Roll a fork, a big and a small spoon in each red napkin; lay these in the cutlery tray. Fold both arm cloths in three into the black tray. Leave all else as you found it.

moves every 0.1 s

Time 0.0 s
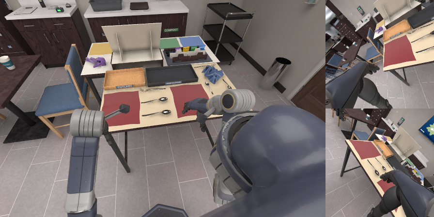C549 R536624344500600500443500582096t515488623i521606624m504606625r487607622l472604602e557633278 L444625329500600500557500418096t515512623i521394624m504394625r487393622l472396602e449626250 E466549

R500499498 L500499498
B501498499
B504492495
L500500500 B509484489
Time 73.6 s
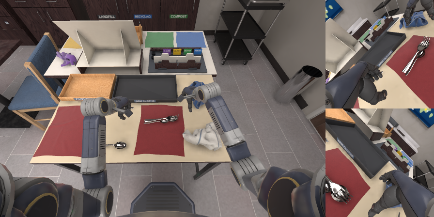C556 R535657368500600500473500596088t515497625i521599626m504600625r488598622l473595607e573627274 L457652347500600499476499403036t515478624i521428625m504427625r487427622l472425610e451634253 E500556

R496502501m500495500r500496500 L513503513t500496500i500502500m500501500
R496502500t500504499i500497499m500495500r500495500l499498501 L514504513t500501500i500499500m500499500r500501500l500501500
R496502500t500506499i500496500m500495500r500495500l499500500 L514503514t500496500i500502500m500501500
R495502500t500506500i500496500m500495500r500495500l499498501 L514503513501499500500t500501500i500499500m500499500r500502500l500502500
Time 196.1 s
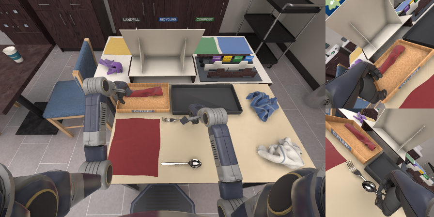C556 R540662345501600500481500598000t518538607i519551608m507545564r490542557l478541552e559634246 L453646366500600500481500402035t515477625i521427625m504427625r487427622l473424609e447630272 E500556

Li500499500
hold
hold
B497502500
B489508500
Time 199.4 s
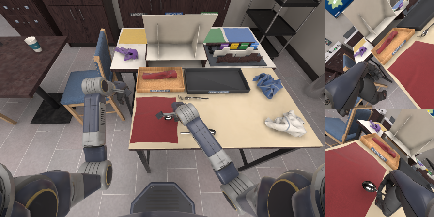C556 R517664350500600500491500600000t518538607i519551608m507545564r490542557l478541552e565632262 L453646365500600500481500402037t515479625i521427625m504427625r487427622l473424609e447630272 E500556

R466503507500505500500
R467503507500505501500
R470504507500504501500
R477506505500503501500
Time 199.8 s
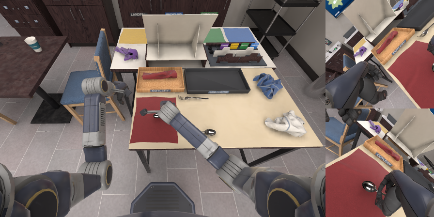C556 R503666353500600500498500600000t518538607i519551608m507545564r490542557l478541552e562628275 L453646365500600500481500402037t515479625i521427625m504427625r487427622l473424609e447630272 E500556

R483509504500503500500
R488511503500502500500
R491511503500502501500
R493511502
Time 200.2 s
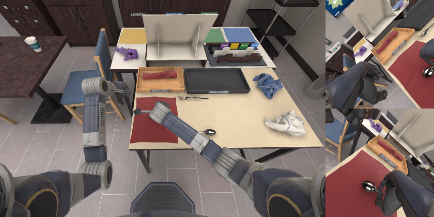C556 R497670355500600500502500600000t518538607i519551608m507545564r490542557l478541552e559626280 L453646365500600500481500402037t515479625i521427625m504427625r487427622l473424609e448630272 E500556

R495509501501501500500
R498507500
R499506499e501498504
R500505499
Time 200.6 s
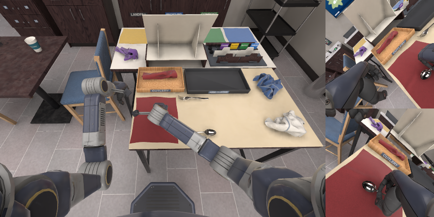C556 R495675356500600500503500600000t518538607i519551608m507545564r490542557l478541552e558626281 L453646365500600500481500402037t515479625i521427625m504427625r487427622l473424609e448630272 E500556

R501504499
R501503499
R501502499
hold
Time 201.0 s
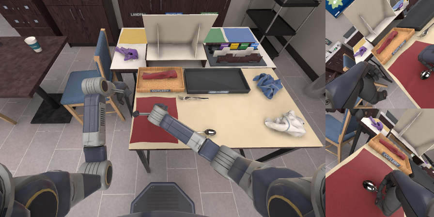C556 R495676356500600500503500600000t518538607i519552608m507545564r490542557l478541552e558626281 L453646365500600500481500402037t515479625i521427625m504427625r487427622l473424609e447630272 E500556

hold
hold
Rt500503498i500499499
Rt499500500i500499500
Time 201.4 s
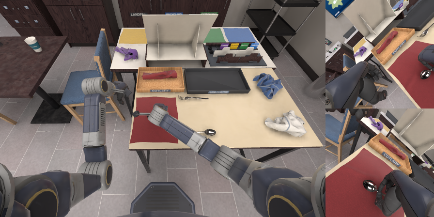C556 R495676356500600500503500600000t518538607i519552608m507545564r490542557l478541552e558626281 L453646365500600500481500402037t515479625i521427625m504427625r487427622l473424609e447630272 E500556

Rt500498500i500501500
Rt500497500i499503500
R500500499t500496500i499504500
Rt500493500i499510500m500500502r500500502l500500502
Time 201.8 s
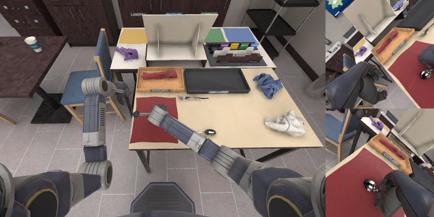C556 R495677356500600500503500600000t518535607i519554608m507545564r490542557l478541552e558626281 L453646365500600500481500402037t515479625i521427625m504427625r487427622l473424609e447630272 E500556

Rt500491501i499512500m500499505r500498503
Rt500495501m500499506r501497504l501498505
Rt500498500m500500506r500499503l501499503
Rt500500499m500500505r500500502l500500503
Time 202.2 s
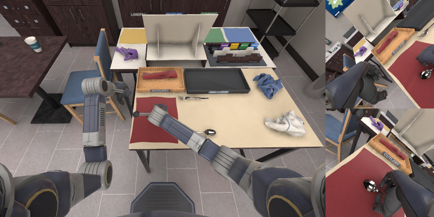C556 R495677356500600500503500600012t518528607i518566608m507544572r490540562l478539556e558626281 L453646365500600500481500402037t515479625i521427625m504427625r487427622l473424609e447630272 E500556

Rr500500502l500500502
Rr500499503
Rr500500502l501500502
Rr500500502
Rl501500501
Rr500500501
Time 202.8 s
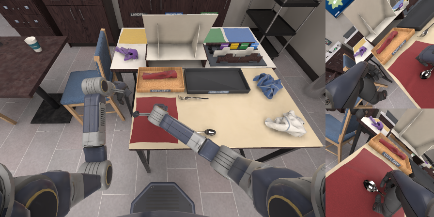C556 R495677356500600500503500600012t518528607i518566608m507544574r490540565l479539559e558626281 L453646365500600500481500402037t515479625i521427625m504427625r487427622l473424609e447630272 E500556

R500497499
R500493499
R501489499
R502488498499501500500
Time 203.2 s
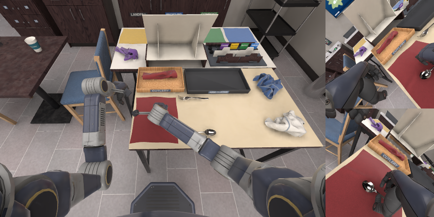C556 R495673356500600500503500600012t518528607i518566608m507544574r490540566l479539559e558626281 L453646365500600500481500402037t515479625i521427625m504427625r487427622l473424609e447630271 E500556

R502487498
R506487497500500500500
R513487495
R522489491500499500500
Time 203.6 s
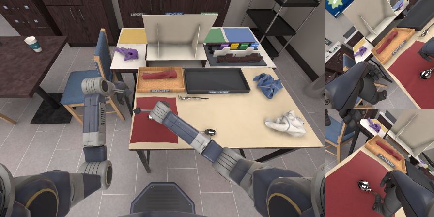C556 R499668354500600500503500600012t518528607i518566608m507544574r490540566l479539559e560626280 L453646365501600500481500402037t515479625i521427625m504427625r487427622l473424609e448630271 E500556

R530490488
R535492486500499500500
R537492486500498500500
R537492486
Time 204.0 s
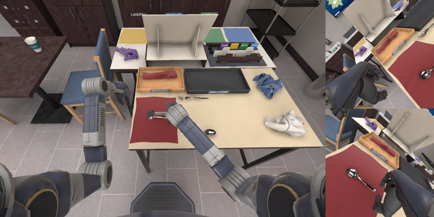C556 R514664349499600500501500600012t518528607i518566608m507544574r490540566l479539559e564631266 L453646365500600500481500402037t515479625i521427625m504427625r487427622l473424609e447630272 E500556

R536493486
R535496486500499499500i500499500
R533499485
R532500485500499500500t500501500
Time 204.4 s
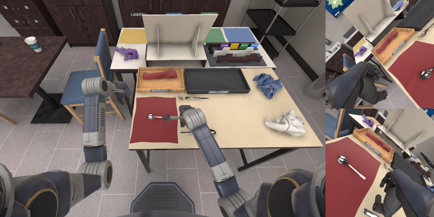C556 R527663344500600500500500600012t518528607i518566608m507544574r490540566l479539559e561634249 L453646365500600500481500402037t515479625i521427625m504427625r487427622l473424609e447630272 E500556

R532502485
R531503486
R531503486
R531503486500499499500i500499500
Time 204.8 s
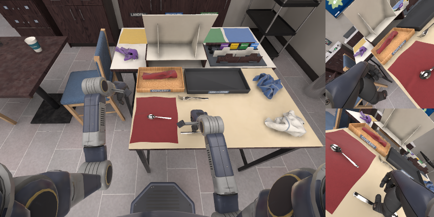C556 R541664338499600500500500600011t518529607i518566608m507544574r490540566l479539559e552633237 L453646366500600500481500402037t515479625i521427625m504427625r487427622l473424609e447630272 E500556

R530503486
R527503487
R523505489
R516507493e490498497
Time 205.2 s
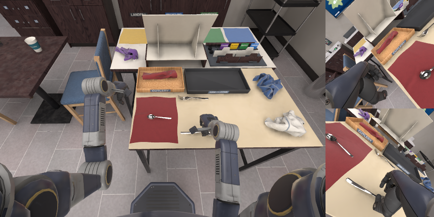C556 R553666333500600500499500600010t518529607i518565608m507544574r490540566l479539559e546631232 L453646366500600500481500402037t515479625i521427625m504427625r487427622l473424609e447630272 E500556

R508508496
R504507498
R502505499
R501503499
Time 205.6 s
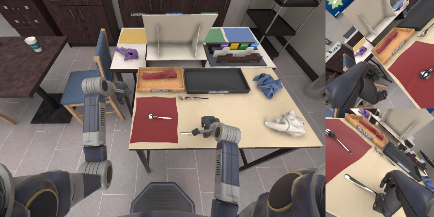C556 R555669332500600500499500600010t518529607i518565608m507544574r490540566l479539559e544631231 L453646366500600500481500402037t515479625i521427625m504427625r487427622l473424609e447630272 E500556

hold
hold
hold
R500502500t500501500
R500504500t500500499i500499500
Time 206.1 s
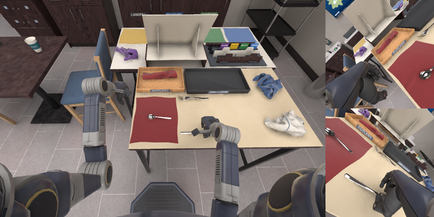C556 R555670332500600500499500600010t518529607i518565608m507544574r490540566l479539559e544631231 L453646366500600500481500402037t515479625i521427625m504427625r487427622l473424609e447630272 E500556

R500506500t500503499i500497499m500500499r500500499l500500499
R500509500t500501500i500499500m499500500r500500501l500499500
R500509500500501501500r500500501
R500508500m500500501l500500501
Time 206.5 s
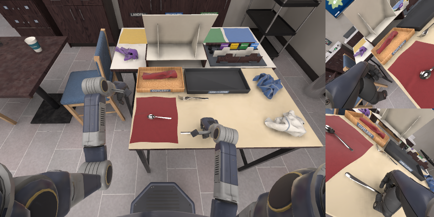C556 R555674333499600500499500600008t518531606i518563608m506544574r490540566l479539559e544631231 L453646366500600500481500402037t515479625i521427625m504427625r487427622l473424609e447630272 E500556

R500507500
R500506499
R500504499
R500503499
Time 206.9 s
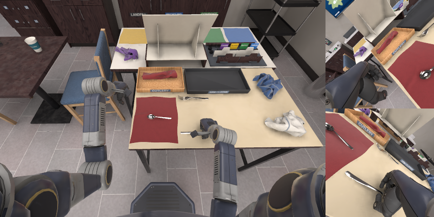C556 R555676333499600500500500600008t518530606i518563608m506543574r490540566l479539560e544631231 L453646366500600500481500402037t515479625i521427625m504427625r487427622l473424609e447630272 E500556

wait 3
Rt500501500i500499500
Rt500503499i500496499m500500499r500500498l500500498
Rt500501500i500499500m499500500r500500499l500500499
Rt500503499i500497499m500500499
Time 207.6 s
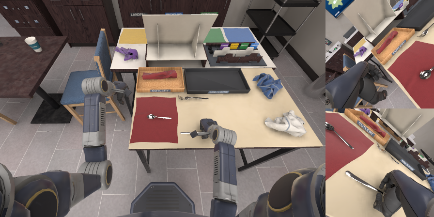C556 R555677333499600500500500600005t518532606i518561608m506543574r490540565l478539559e543631231 L453646366500600500481500402037t515479625i521427625m504427625r487427622l473424609e447630272 E500556

Rt500502500i500499500m500500501r500500501l501500501
Rt500501500i500498499m501500500l501500500
Ri500499501m500500501l500500501
Ri500498500l500500499
Rt500502500i500497500l500500501
Rt500504501i501495500
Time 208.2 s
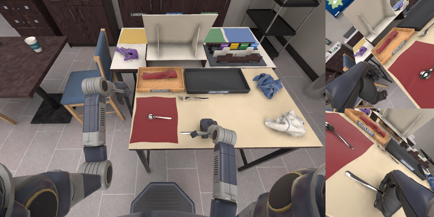C556 R555677333499600500500500600002t518534606i518559608m506543574r490540566l479539559e543631231 L453646366500600500481500402037t515479625i521427625m504427625r487427622l473424609e447630272 E500556

Ri501495500
Rt500503500i501495500
Rt500498499i500499499l500500499
Rt500501498i500498498m500500499r500500499
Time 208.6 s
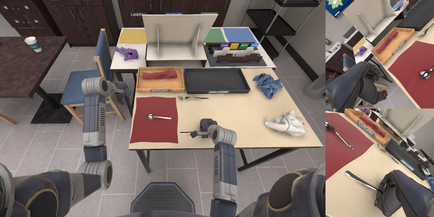C556 R555676333499600500500500600000t518536606i519555608m506543574r490540566l478539560e543631231 L453646366500600500481500402037t515479625i521427625m504427625r487427622l473424609e447630272 E500556

Rt500503497i500497497m500500497r500500497l501500497
hold
Rt501504499i501497499m500500497r500500497l501501497
Rm500500497r500500497l501500497
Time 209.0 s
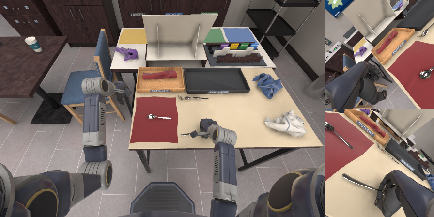C556 R555677333499600500500500600000t518537605i519554607m506543571r490540563l479540556e543631231 L453646366500600500481500402037t515479625i521427625m504427625r487427622l473424609e447630272 E500556

Rm500500497r500500497l500500498
Ri500496499m500500497r500500497l500500498
Rm500500497r500500497l500500498
Rt500504498m500500497l500501498
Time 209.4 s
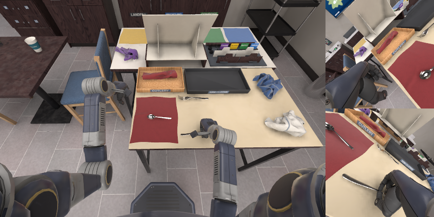C556 R555676333499600500500500600000t518537606i519553607m506543567r490540559l479540554e543631231 L453646366500600500481500402037t515479625i521427625m504427625r487427622l473424609e447630272 E500556

R500499499
R501497499m500500497r500501498l500501498
R501495499500500499500
R500493499t501503499m500501499r499502500l500501500
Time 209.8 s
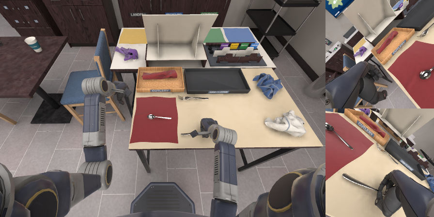C556 R555675333500600499500501600000t517538605i519553608m507544563r490540557l478541551e544631231 L453646366500600500481500402037t515479625i521427625m504427625r487427622l473424609e447630272 E500556

R499492499
R498491500501500500500
R496490501m500500502
R493489503
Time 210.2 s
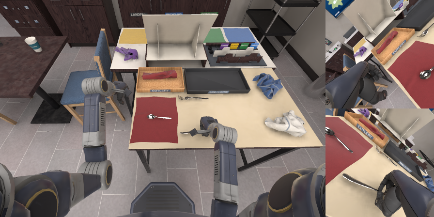C556 R554671333500600500500500600000t518538605i519553608m507544565r490542558l478541552e544631231 L453646366500600500481500402037t515479625i521427625m504427625r487427622l473424609e447630272 E500556

R489489505500501500500
R486489506
R485489507500501500500
R484490508
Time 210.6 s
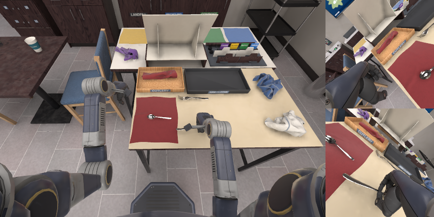C556 R548667336500600500501500600000t518538605i519553608m507544565r490542558l478541552e548632234 L453646366500600500481500402037t515479625i521427625m504427625r487427622l473424609e447630272 E500556

R481492509
R477495511500501500500
R474498512
R472500513500501500500
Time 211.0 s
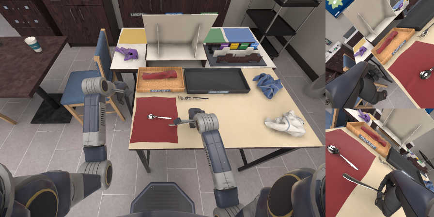C556 R539665341500600500502500600000t518538605i519553608m507544565r490542558l478541552e555633241 L453646366500600500481500402037t515479625i521427625m504427625r487427622l473424609e447630272 E500556

R471500514
R471499514501501500500
R471499514
R471500514500501501500
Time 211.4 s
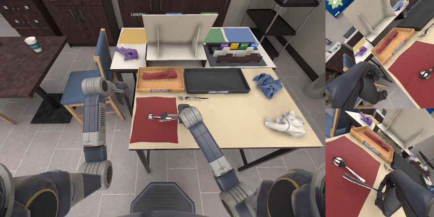C556 R524665348501600500504500600000t518538605i519553608m507544565r490542558l478541552e563633254 L453646365500600500481500402037t515479625i521427625m504427625r487427622l473424609e447630272 E500556

R471500514500501501500e512492540
R471500513500501500500
R472499513500501500500
R472499513500501500500
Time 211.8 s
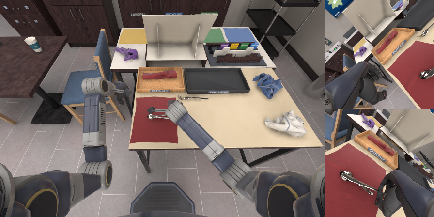C556 R512666354501600500505500600000t518538605i519553608m507544565r490542558l478541552e566630271 L453646365500600500481500402037t515479625i521427625m504427625r487427622l473424609e447630271 E500556

R473500513
R477502511501501501500
R482504508
R487506506
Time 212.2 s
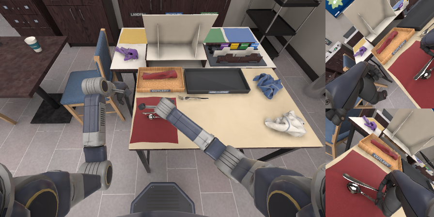C556 R502667359500600500507500600000t518538605i519553608m507544565r490542558l478541552e562626281 L453646365500600500481500402037t515479625i521427625m504427625r487427622l473424609e448630271 E500556

R491508504500500500500
R493509503t501502500i501496497l501499501
R494508503
R495506502
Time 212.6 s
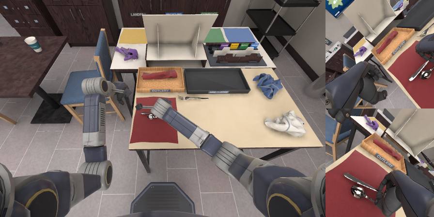C556 R499671361501600500507500600000t518538606i519553607m507544565r490542558l479541553e559624284 L453646365500600500481500402037t515479625i521427625m504427625r487427622l473424609e447630271 E500556

R497504501
R499502500
hold
R500499499
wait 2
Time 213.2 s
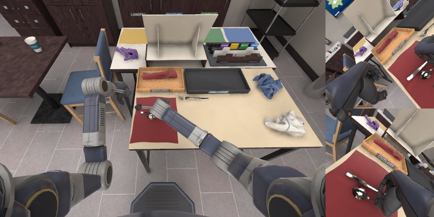C556 R498672361500600500507500600000t518538606i519552607m507544565r490542558l479541553e559624285 L453646365500600500481500402037t515479625i521427625m504427625r487427622l473424609e447630271 E500556

R501501499
R501502499
R501504498
R500505498
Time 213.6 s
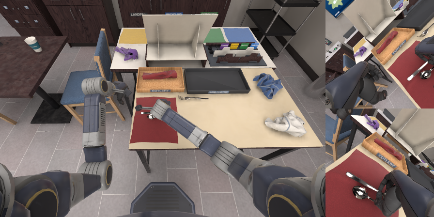C556 R499674361500600500507500600000t518538606i519552607m507544565r490542558l479541553e559624284 L453646365500600500481500402037t515479625i521427625m504427625r487427622l473424609e447630271 E500556

R500504498
R500503498500500501500
hold
hold
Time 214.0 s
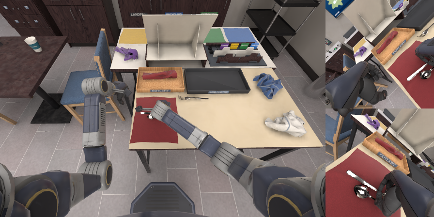C556 R498675361500600500506500600000t518538606i519552607m507544565r490542558l479541553e559625284 L453646365500600500481500402037t515479625i521427625m504427625r487427622l473424609e447630271 E500556

hold
Rt500502499i500498499
Rt500501500i500499500
Rt500498500i500502500
Rt500497500i500503500
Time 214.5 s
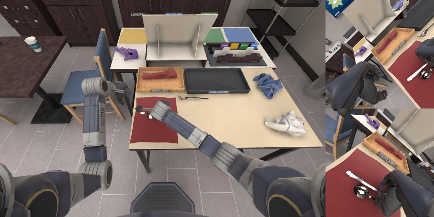C556 R498675361500600500507500600000t518537607i519553608m507544565r490542558l479541553e559625284 L453646365500600500481500402037t515479625i521427625m504427625r487427622l473424609e447630271 E500556

Rt500495500i500504500
Rt500492501i499509500m500500502r500500502l500500502
Rt500494500i499509500m500499505r500499504l500500503
Ri499507500m500500506r500499504l500500503
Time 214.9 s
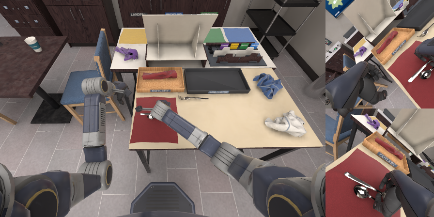C556 R498675361500600500506500600006t518531607i519560608m507544567r490541559l478541554e559625284 L453646365500600500481500402037t515479625i521427625m504427625r487427622l473424609e447630271 E500556

Rm500500505r500499505
Rm500500504r500499503l500500502
Rr500500502
Rt499500500r500500502
hold
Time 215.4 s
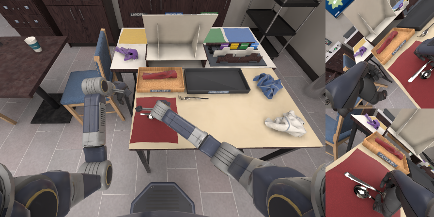C556 R498675361500600500507500600010t518529606i518565608m507543574r490540565l478540558e559624284 L453646365500600500481500402037t515479625i521427625m504427625r487427622l473424609e447630271 E500556

Rl501499501
hold
R501499499
R501497499l500499501
R501494499500499500500
R500491499
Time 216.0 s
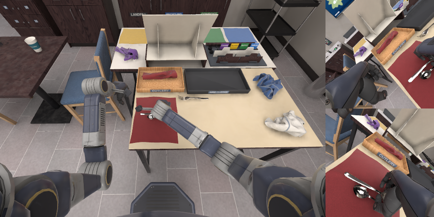C556 R499674361500600500506500600010t517529606i518565608m507543574r490540566l478539559e559625284 L453646365500600500481500402037t515479625i521427625m504427625r487427622l473424609e447630271 E500556

R500488499
R501486499
R505487501500499499500
R509488504
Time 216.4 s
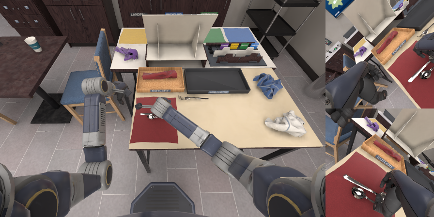C556 R499669361500600500505500600010t517529606i518565608m507543574r490540566l478539559e559624284 L453646365500600500481500402037t515479625i521427625m504427625r487427622l473424609e448630271 E500556

R516490507500499500500e510498503
R524492511500498501500
R531493514500498500500
R533493515
